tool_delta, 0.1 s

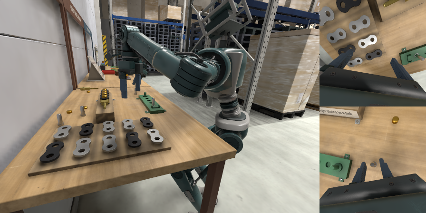R -183 222 1139, -37 86 -34, -68 -1 73, 38. L -109 145 581, 1 100 1, 28 -1 96, 110. Base. Camera 307, 1 33 94, 100 -4 0

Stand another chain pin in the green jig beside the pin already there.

R499499503500500500500 B500500500
